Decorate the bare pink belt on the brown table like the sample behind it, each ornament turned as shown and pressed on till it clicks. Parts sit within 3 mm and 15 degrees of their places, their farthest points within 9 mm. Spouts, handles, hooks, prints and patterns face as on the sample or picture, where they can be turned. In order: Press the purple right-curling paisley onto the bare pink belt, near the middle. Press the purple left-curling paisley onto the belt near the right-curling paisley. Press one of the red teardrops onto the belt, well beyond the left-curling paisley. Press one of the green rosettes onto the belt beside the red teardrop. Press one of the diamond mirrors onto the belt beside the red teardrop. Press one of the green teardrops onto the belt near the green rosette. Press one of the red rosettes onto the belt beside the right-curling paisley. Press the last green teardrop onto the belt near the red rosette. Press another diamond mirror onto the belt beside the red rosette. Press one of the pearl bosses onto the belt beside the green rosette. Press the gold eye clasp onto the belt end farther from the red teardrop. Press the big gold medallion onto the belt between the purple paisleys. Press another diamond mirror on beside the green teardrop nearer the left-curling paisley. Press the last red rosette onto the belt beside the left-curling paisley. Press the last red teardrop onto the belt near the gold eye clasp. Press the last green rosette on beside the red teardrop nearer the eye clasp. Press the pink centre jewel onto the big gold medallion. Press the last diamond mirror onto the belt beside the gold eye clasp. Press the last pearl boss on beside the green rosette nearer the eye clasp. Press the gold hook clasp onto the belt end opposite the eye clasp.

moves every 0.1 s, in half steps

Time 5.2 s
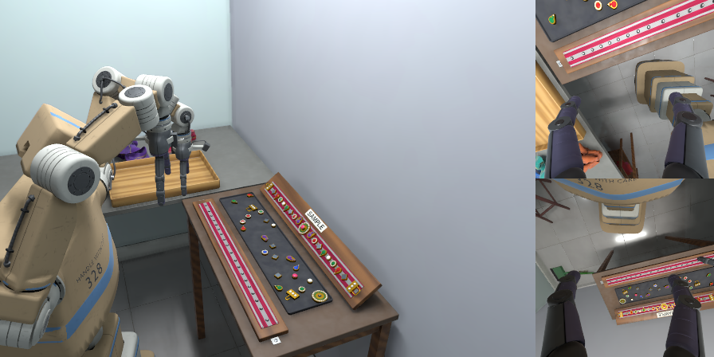C529 R437632480500600500491500600126t500426646i500574647e406595424 L433677565500600499509500400126t500575646i500426647e378600579

R498498496 L497496498
R498494496 L498492496
R497482498e502488504 L498482496e497476489
R495466497e501470503 L499466497e493454484
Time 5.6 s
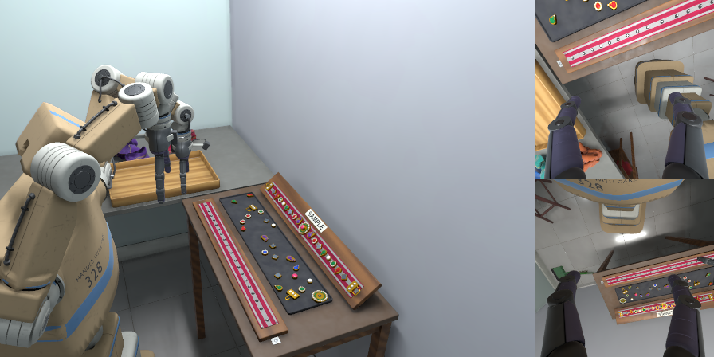C529 R437629480500600500491500600126t500426646i500574647e406594424 L433675564500600499509499400126t500575646i500426647e378599578

R495452497e500458504 L497452498e494442482
R498444496e503460507 L497442498e493440481
R499444497e505464510 L498440499e494442482
R499450497e503462507 L498448499e497448486
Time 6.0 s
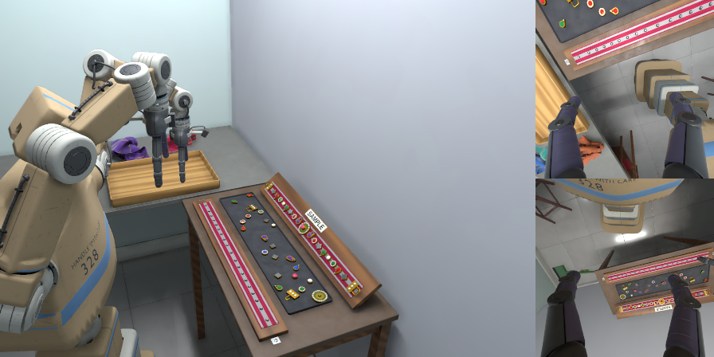C529 R437618480500600500491500600126t500426646i500574647e406585425 L433664565500600499509499400126t500575646i500426647e376586574

R498456496e502460504 L499456497e500452493
R497454498e502458504 L498454496e500452493
R497454498e502458504 L498452496e500452496
R498454496e502460504 L497452498e501456498
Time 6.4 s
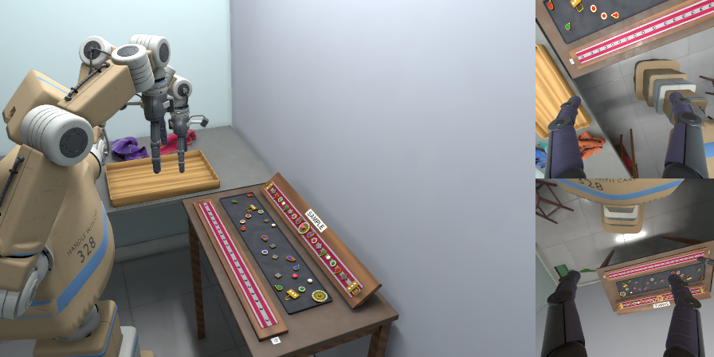C529 R437609480500600500491500600126t500426646i500574647e406576425 L433655564500600499509499400126t500575646i500426647e376576572

R498456496e502460504 L498454499e503458502
R498460496e501460503 L499460497e505460503
R499468497e500456500 L499468497e507462507
R499480497e501470498 L498480496e506476506
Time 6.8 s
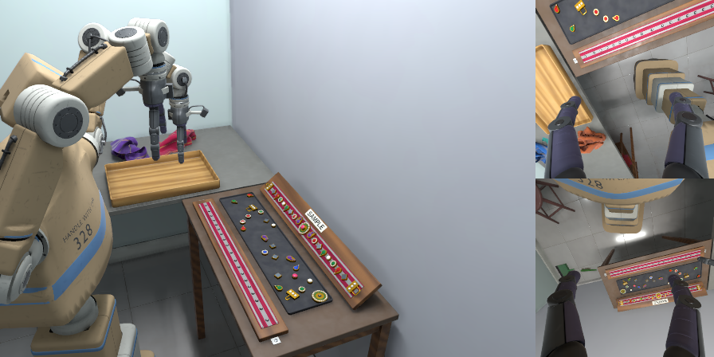C529 R437602480500600500491500600126t500426646i500574647e405567425 L433647565500600499509499400126t500575646i500426647e376567573

R498494496
hold
hold
hold
hold
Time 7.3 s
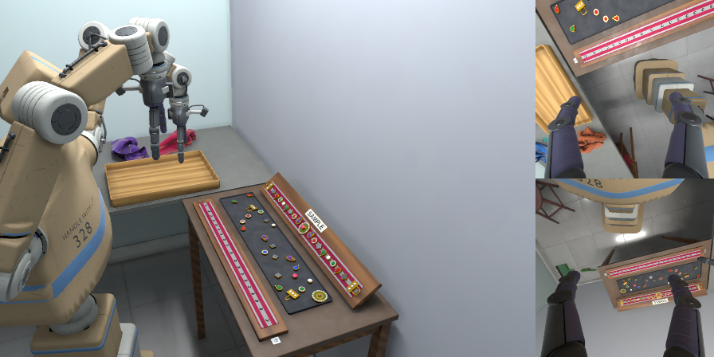C529 R437602480500600500491500600126t500426646i500574647e405565424 L433647564500600499509499400126t500575646i500426647e376566573

B504501494
B512503480
L501498498 B523505463
B532506449
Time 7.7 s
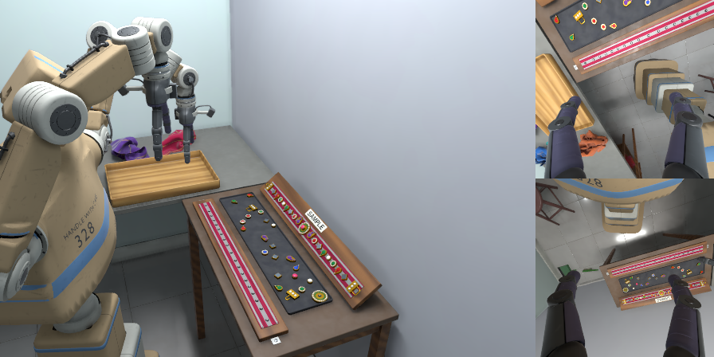C529 R441602478500600500496500600126t500426646i500574647e408566424 L442647562500600499504499400126t500575646i500426647e387566574

B539507438
B541508433
B540508434
B535507442
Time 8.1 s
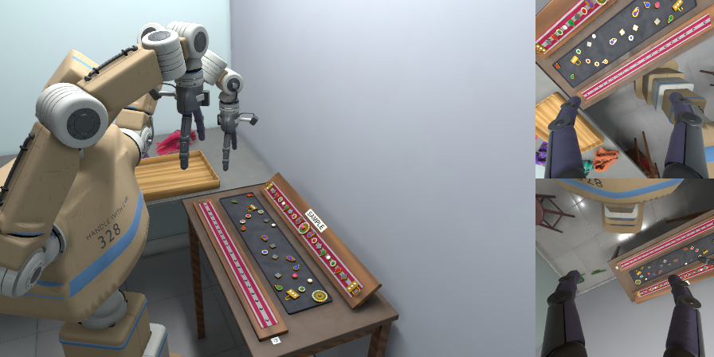C529 R460602468500600500514500599126t500426646i500574647e416565421 L476648551499600500486499401126t500575646i500426647e422566573

B527506456
B516504473
hold
hold
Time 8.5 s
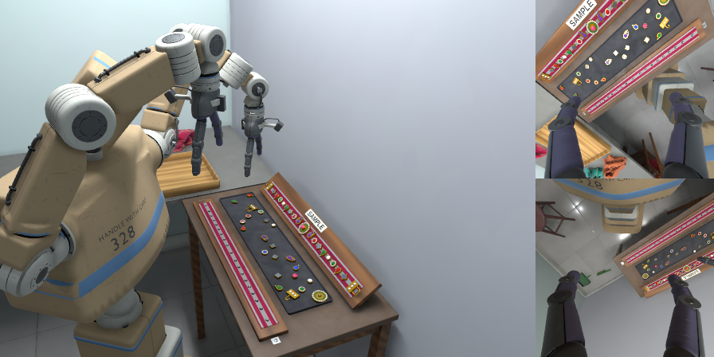C529 R467602462500600500523500597126t500426646i500574647e418565420 L490647544499600500477499403126t500575646i500426647e438566570

hold
hold
hold
L500498498 E505503
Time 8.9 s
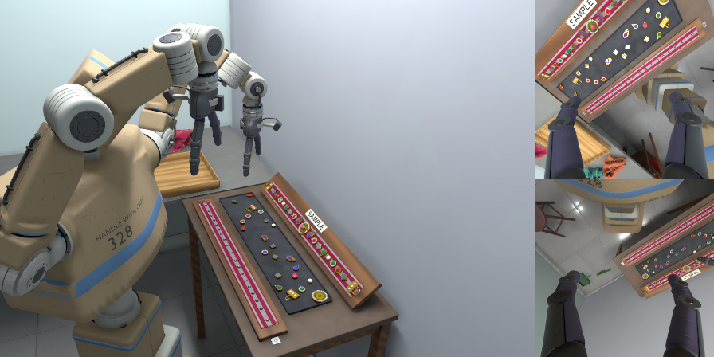C529 R467602462500600500523500597126t500426646i500574647e419566420 L490647544499600500477499403126t500575646i500426647e439566570

R494498499 E525513
E550527
E566535
E561533
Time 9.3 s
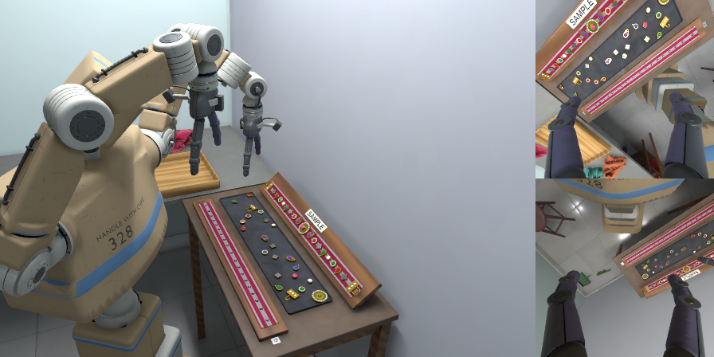C529 R466602463500600500523500597126t500426646i500574647e419565420 L489647544500600500477499403126t500575646i500426647e438566570

hold
hold
hold
hold
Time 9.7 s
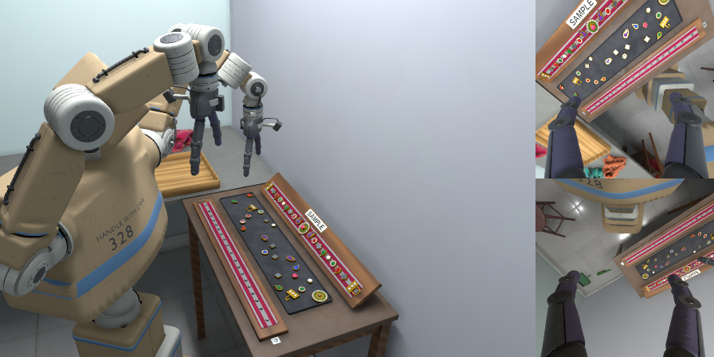C529 R467602462500600500523500597126t500426646i500574647e419565420 L490647544499600500477499403126t500575646i500426647e439566570

hold
hold
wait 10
R494498490 L497502501500492500500t500489500i500511500e511510509
R492498482 L500512504500478500500t500488500i500512500e524522523
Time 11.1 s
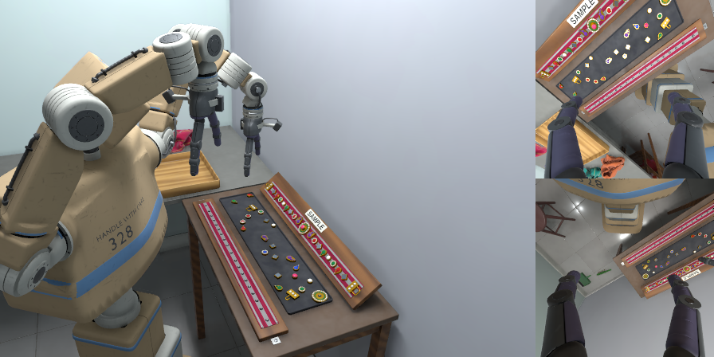C529 R467602462500600500523500597126t500426646i500574647e419565420 L490648544499600500479499402126t500573646i500428647e439567571

R489496463 L505538512500456500500t500489500i500511500e540542539
R485496445 L510564519500432500500t500492499i500510499e545550542
R481498429 L511590525501414498500t500493500i500511500e546556540
R479498421 L511610529501402498500t500494500i500511500
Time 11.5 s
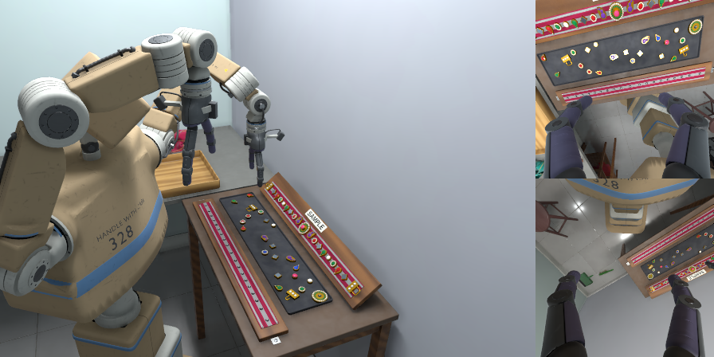C529 R464602450500600500523500597126t500426646i500574647e413560412 L492663549499600499532500405096t500558646i500445647e447576579

R477498420 L511620529501400498500t500494500i500512500
R479498421e476488454 L513628530501400498500t500494500i500512497
R480496419e491494451 L513636530501398498500t500493500i500512493
R481496422e499498453 L514640531501396498500t500492500i500512487
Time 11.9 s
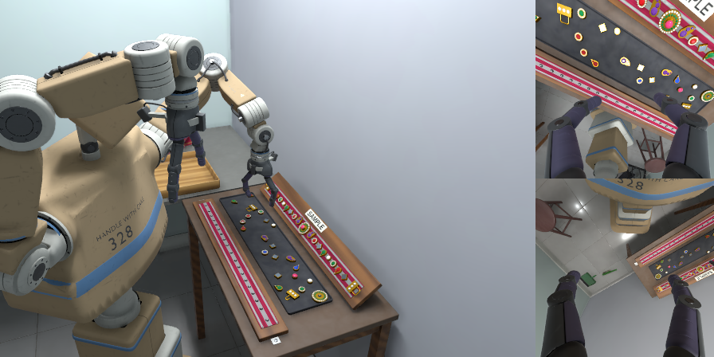C529 R461602436500600500523500597126t500426646i500574647e406557402 L495687555499600500581501442076t500551646i500458644e458591585

R485496445e502500469 L514644531501396498500t500492498i500512486
R491496476e505502487 L512636528499404497500t500492495i500511490
L505588519500438496500t500492492i500510496
L499534509t500491489i500508499
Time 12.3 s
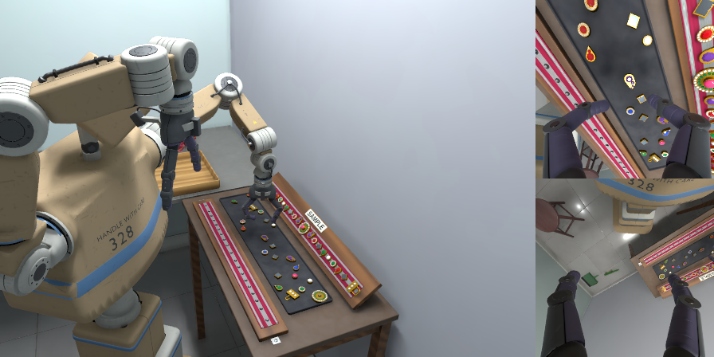C529 R459601429500600500523500597126t500426646i500574647e405557398 L498714561499600500600501503050t500539640i500473631e466606586

Lt500489488
L498494496500500500500t500490492
L499496497500500500500t500492496
Lt500494499
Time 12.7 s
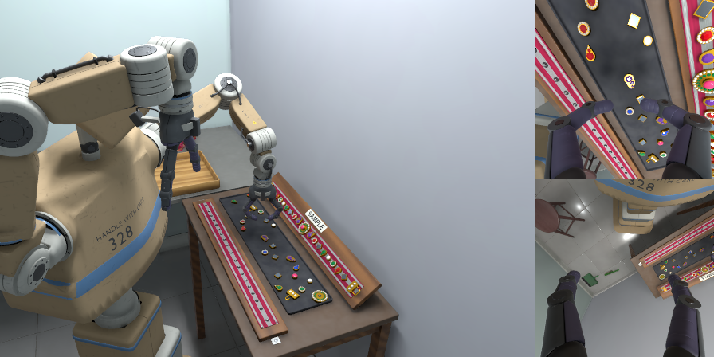C529 R459601429500600500523500597126t500426646i500574647e405557398 L498714560500600500600500503034t500528630i500477631e466606586

Lt500495500
Lt500501500i500503498
R495498497 L497494498t500498500i500500499
R493496496 L496492495i500499500
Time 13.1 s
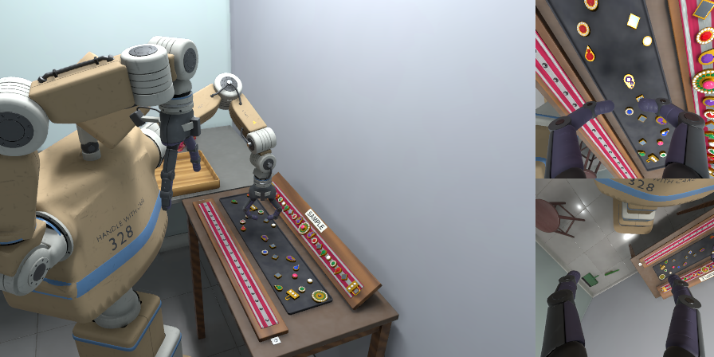C529 R459601429500600500523500597126t500426646i500574647e405557398 L498714560500600500600500503030t500525630i500478630e466606586

Li500499501
Li500499501
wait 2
L497496501
L498496503
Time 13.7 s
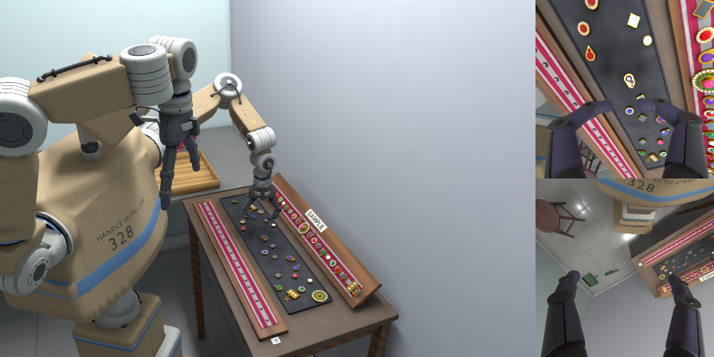C529 R459601429500600500523500597126t500426646i500574647e405557397 L497713560500600500600500503030t500524630i500477631e466606586

L498492511501496498500e499494497
L499488518504494498500
L501484526504490498500
L501482535503488495500e480492514
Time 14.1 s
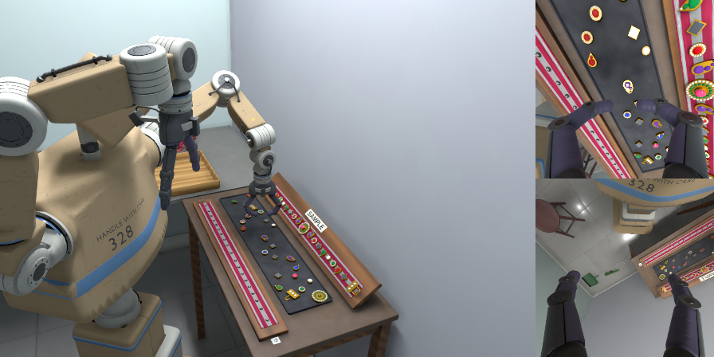C529 R459601429500600500523500597126t500426646i500574647e405557397 L498711565501600501600499508030t500524630i500477631e464604587

L498480543503486495500e474488517
L494478547505484496500e470488520
L491478552505480496500e467490520
L488478553503478495500e464494523
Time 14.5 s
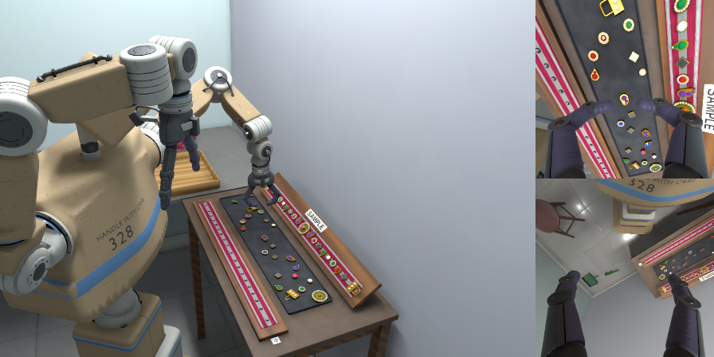C529 R459601429500600500523500597126t500426646i500574647e405557397 L497708575505600504598495520030t500524630i500477631e458602592

L483482553503476495500e460498525
L478486550500474496500e456504528
L476490546498474496500
L471496539497476498500
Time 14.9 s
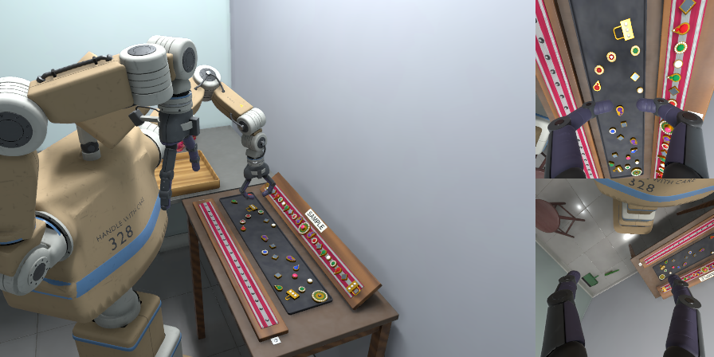C529 R459601429500600500523500597126t500426646i500574647e405557397 L493706586507600504592492538030t500524630i500477631e448603598

L467502529496476500500e460522525
L467508518493476500500e463530525
L468516507489478503500e465538524
L471522495487482502500e469544521
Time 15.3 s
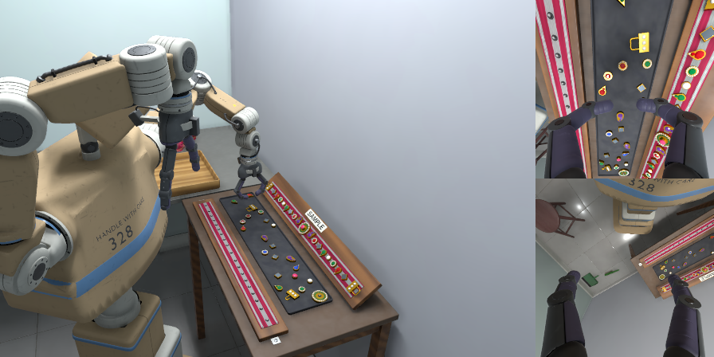C529 R459601429500600500523500597126t500426646i500574647e405557397 L488708589506600499586495551030t500524630i500477631e440609603

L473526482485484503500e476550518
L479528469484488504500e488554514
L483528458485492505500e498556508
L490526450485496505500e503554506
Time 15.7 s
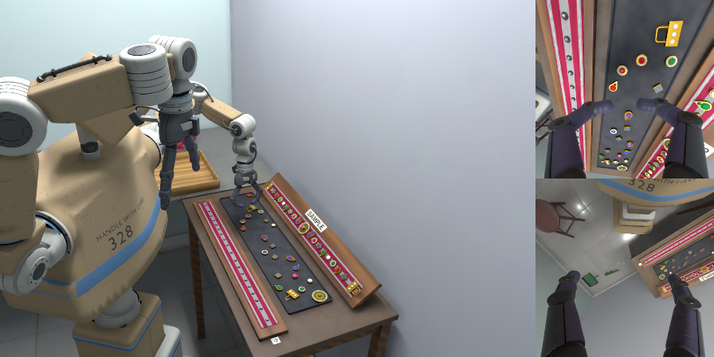C529 R459601429500600500523500597126t500426646i500574647e405557397 L484715582503599487580505559030t500524630i500477631e436619606

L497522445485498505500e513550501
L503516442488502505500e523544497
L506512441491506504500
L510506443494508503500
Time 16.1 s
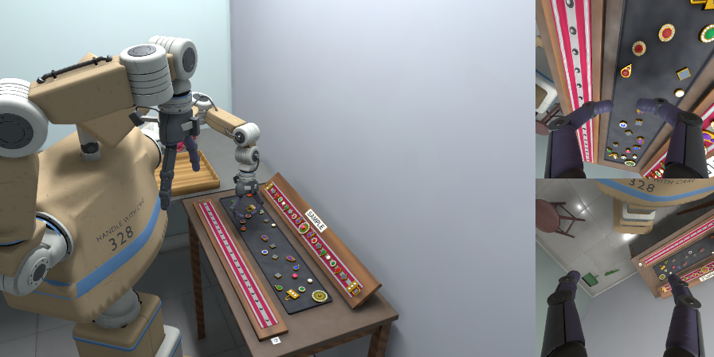C529 R459601429500600500523500597126t500426646i500574647e406557397 L485719570500598479582513557030t500524630i500477631e440628606

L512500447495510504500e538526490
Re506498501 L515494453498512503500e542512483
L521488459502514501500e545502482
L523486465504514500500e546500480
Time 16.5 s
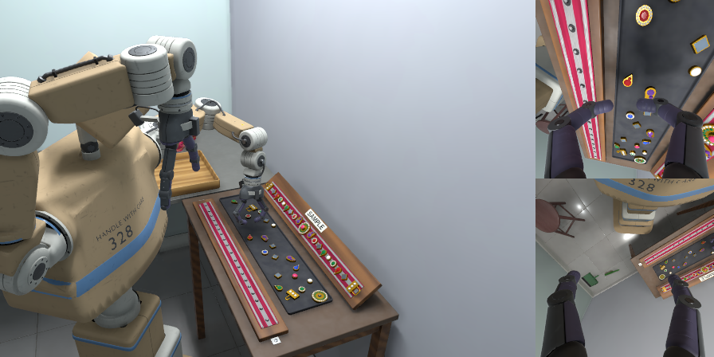C529 R459601429500600500523500597126t500426646i500574647e406557397 L488718561496598479586514549030t500524630i500477631e447631603

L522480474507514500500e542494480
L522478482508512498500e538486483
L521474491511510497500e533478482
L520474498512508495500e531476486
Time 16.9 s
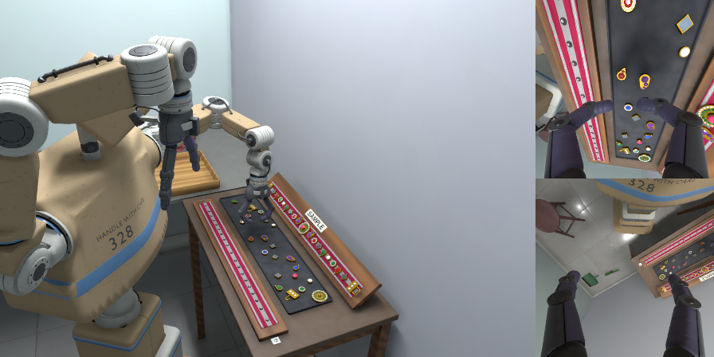C529 R459601429500600500523500597126t500426646i500574647e406557397 L493714558496599485590510543030t500524630i500477631e455629599

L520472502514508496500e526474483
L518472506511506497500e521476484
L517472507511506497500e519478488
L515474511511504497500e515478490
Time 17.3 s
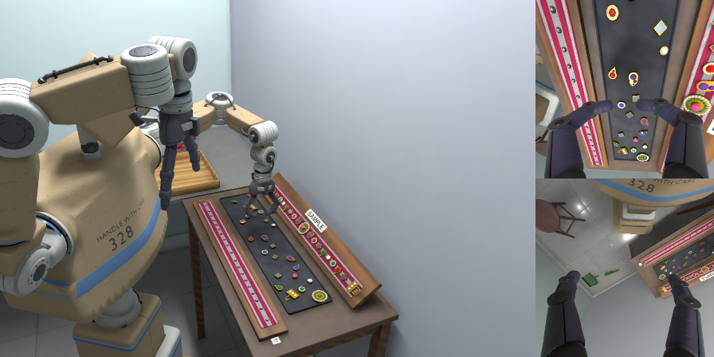C529 R459601429500600500523500597126t500426646i500574647e406557397 L497709560498600494592504540030t500524630i500477631e459624596

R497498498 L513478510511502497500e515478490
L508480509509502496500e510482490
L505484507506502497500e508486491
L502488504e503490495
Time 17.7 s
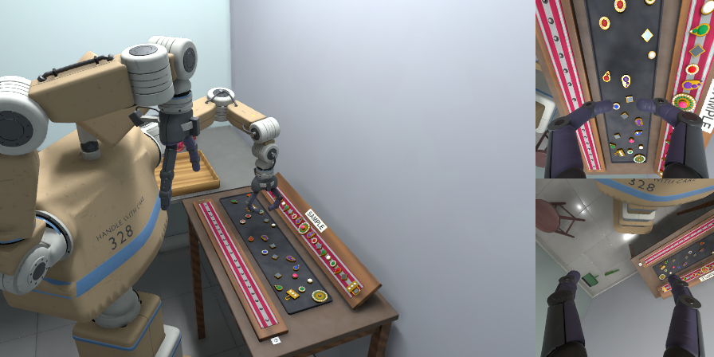C529 R459601429500600500523500597126t500426646i500574647e406556397 L499706563500600499592501539030t500524630i500477631e461620595

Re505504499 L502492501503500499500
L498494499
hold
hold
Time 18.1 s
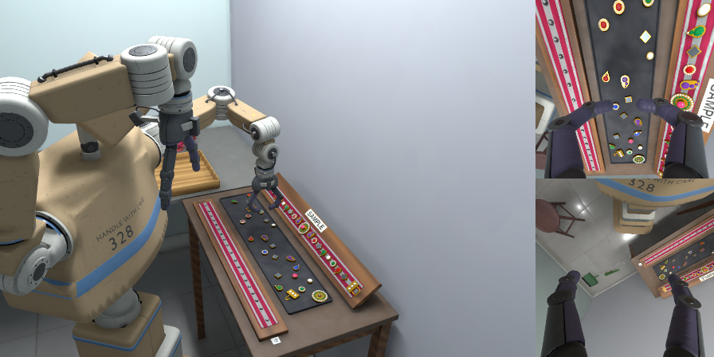C529 R459601429500600500523500597126t500426646i500574647e406557397 L500706563500600500592500539030t500524630i500477631e461619594

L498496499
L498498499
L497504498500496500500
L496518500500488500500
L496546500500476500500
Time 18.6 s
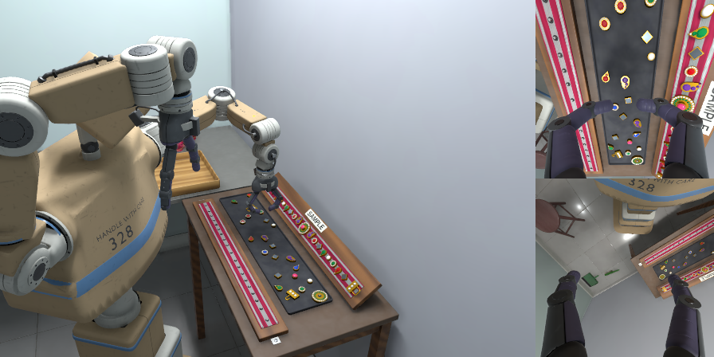C529 R459601429500600500523500597126t500426646i500574647e406557397 L500708563500600500591500542030t500524630i500477631e461619594

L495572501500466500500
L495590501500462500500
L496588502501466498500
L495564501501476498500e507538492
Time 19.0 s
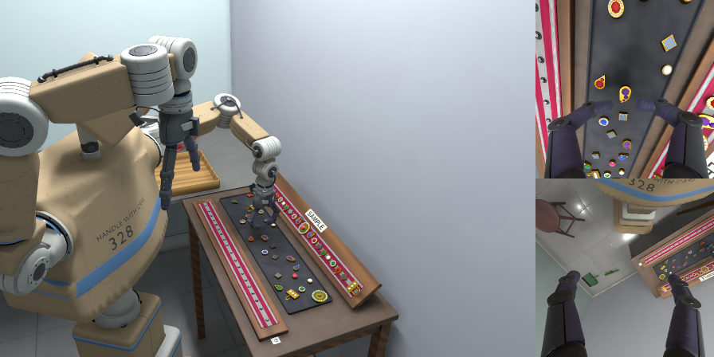C529 R459601429500600500523500597126t500426646i500574647e406557397 L499725563499600500578501563030t500524630i500477631e465626592

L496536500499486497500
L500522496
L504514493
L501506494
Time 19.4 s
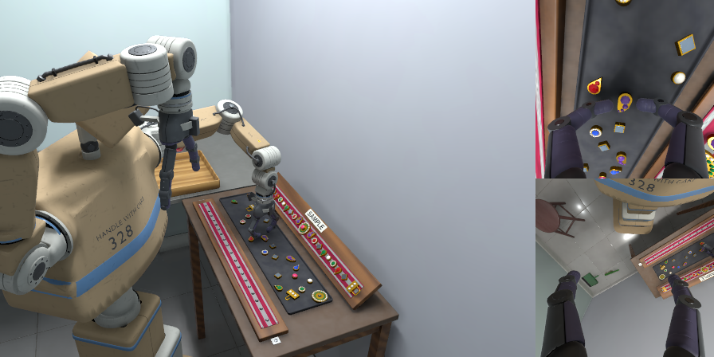C529 R459601429500600500523500597126t500426646i500574647e405556397 L499732563500600500574500567030t500524630i500477631e466630591

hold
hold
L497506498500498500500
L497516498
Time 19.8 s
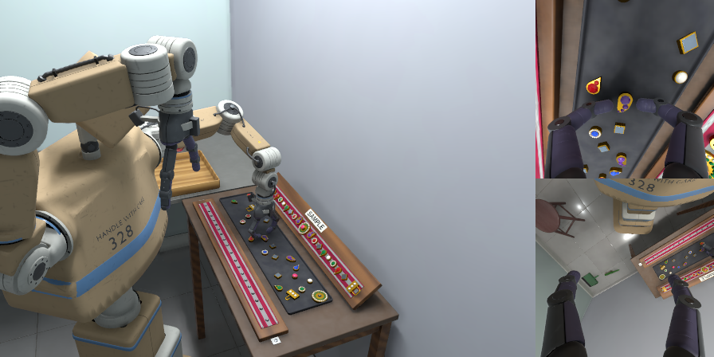C529 R459601429500600500523500597126t500426646i500574647e405556397 L500733563500600500574500568030t500524630i500477631e466630591

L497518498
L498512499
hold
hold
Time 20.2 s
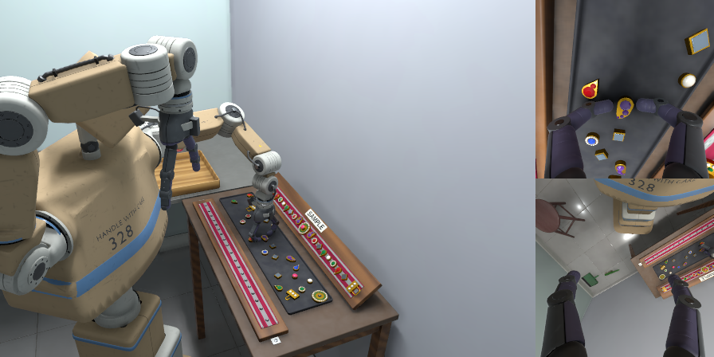C529 R459601429500600500523500597126t500426646i500574647e405556397 L500736563500600500573500568030t500523630i500477631e467632590

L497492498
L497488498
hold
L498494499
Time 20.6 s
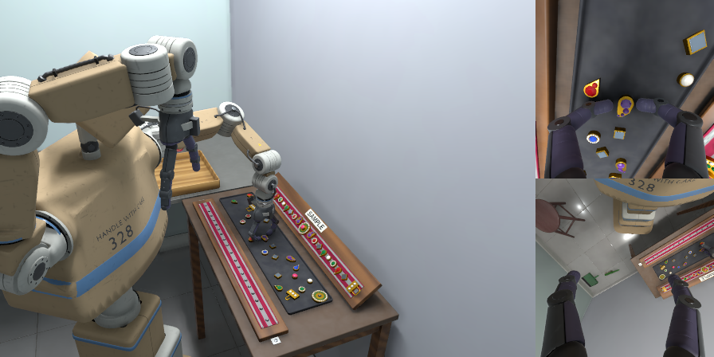C529 R459601429500600500523500597126t500426646i500574647e405556397 L499735563500600500573500568030t500523630i500477631e467631590

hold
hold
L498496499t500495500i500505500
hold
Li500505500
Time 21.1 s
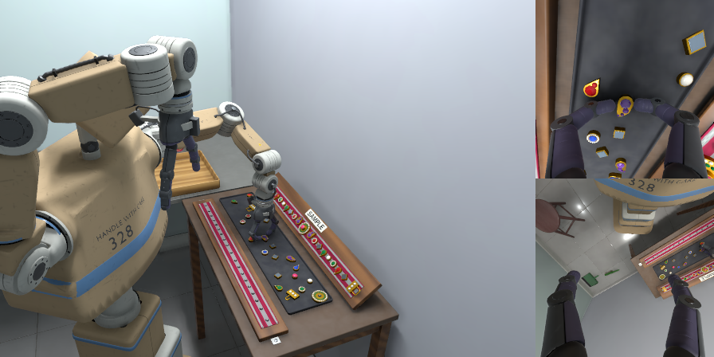C529 R459601429500600500523500597126t500426646i500574647e405556397 L500735563500600500573500568023t500520630i500480631e467631590

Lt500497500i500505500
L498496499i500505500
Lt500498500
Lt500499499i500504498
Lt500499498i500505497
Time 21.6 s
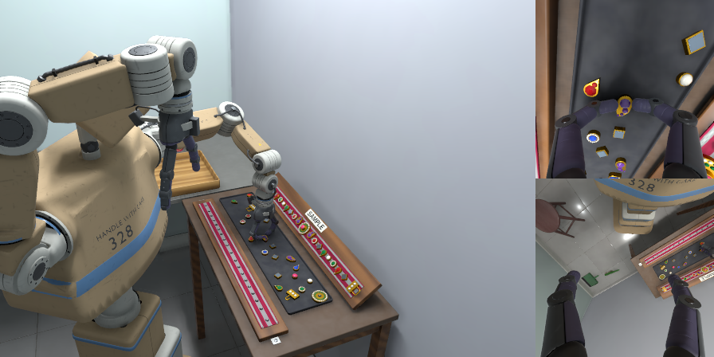C529 R459601429500600500523500597126t500426646i500574647e405556397 L500735563500600500573500568017t500518631i500484631e467631590

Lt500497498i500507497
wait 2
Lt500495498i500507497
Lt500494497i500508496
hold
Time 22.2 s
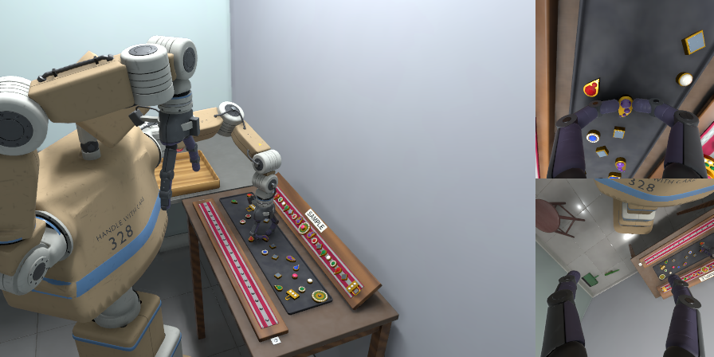C529 R459601429500600500523500597126t500426646i500574647e406556397 L500734563500600500573500568016t500518630i500485630e467631590

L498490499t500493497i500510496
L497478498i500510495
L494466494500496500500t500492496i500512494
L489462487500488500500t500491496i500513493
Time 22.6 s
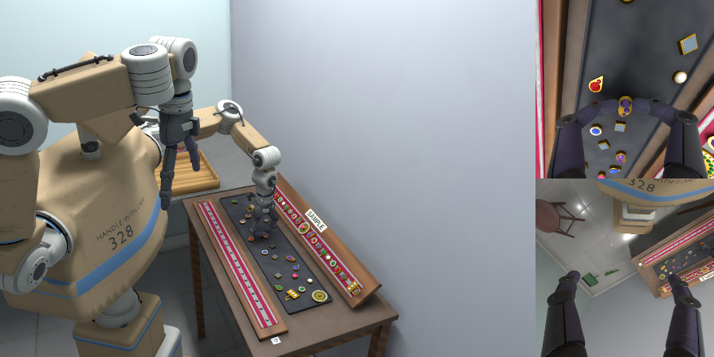C529 R459601429500600500523500597126t500426646i500574647e405556397 L499730562500600500572500569016t500517630i500485631e466630591

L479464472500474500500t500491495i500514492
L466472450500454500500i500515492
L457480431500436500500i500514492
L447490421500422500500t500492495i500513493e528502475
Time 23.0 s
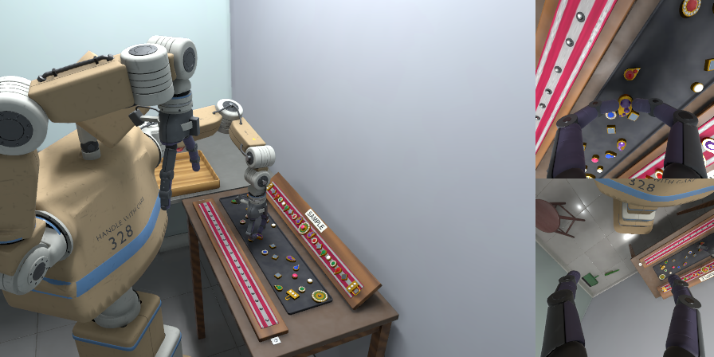C529 R459601429500600500523500597126t500426646i500574647e406556397 L492725551500600500543500590016t500517630i500485631e466629591

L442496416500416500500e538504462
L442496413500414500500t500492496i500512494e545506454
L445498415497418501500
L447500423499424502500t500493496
